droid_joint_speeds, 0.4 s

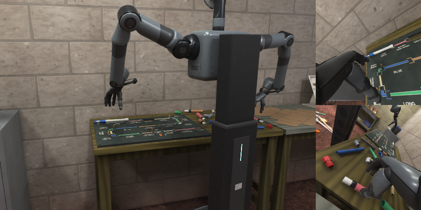R joints -39 101 -34 88 -12 53 24, 198 -506 76, 0 1 -100, 14 99 1, 54, tips 17 11 123, 27 82 125, 6 82 125, -13 41 66. L joints 20 121 -78 122 -31 -11 138, 386 451 181, 0 1 -100, -99 -13 0, 96, tips 17 13 122, 29 -106 123, 6 -107 125, -18 -107 121. Torso joints 780. Base. Camera -1072 947 543, 86 -46 -23, -47 -88 0

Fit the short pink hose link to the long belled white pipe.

[0.08, -0.08, -0.06, -0.10, -0.14, 0.08, -0.01, 0.44, 0.000, 0.000, 0.000, 0.000, 0.000, 0.000, 0.000, 0.000, 0.000, 0.000, 0.000, 0.000, 0.01, 0.00, -0.01, 0.00, -0.02, 0.00, 0.01, 0.00, 0.000, 0.000, 0.000, 0.000, 0.000, 0.000, 0.000, 0.000, 0.000, 0.000, 0.000, 0.000, 0.000, 0.000, 0.000, 0.000]
